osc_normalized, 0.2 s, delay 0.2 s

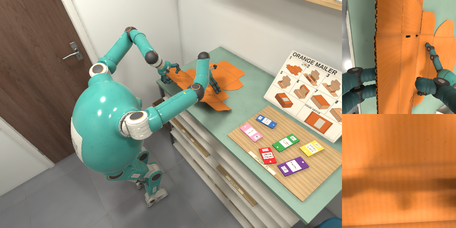R 654 -22 -3, 14 -1 -99, -1 -100 1, 126, tips 0 -103 125, 12 102 129, -12 103 128. L 455 63 133, 52 -1 -85, 85 -2 52, 41, tips 0 29 130, 12 -29 131, -12 -29 131. Base. Camera -59 -838 979, 29 59 -75, 82 -56 -12

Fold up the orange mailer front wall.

[0.000, 0.000, 0.000, 0.000, 0.000, 0.000, -1.00, 0.000, 0.000, 0.000, 0.000, 0.000, 0.000, 0.000, -0.008, 0.001, 0.035, 0.003, 0.034, 0.000, 0.000, 0.000, 0.38, 0.000, 0.000, 0.000, 0.000, 0.000, 0.000, 0.000, 0.000, 0.000, 0.000, 0.000, 0.000]
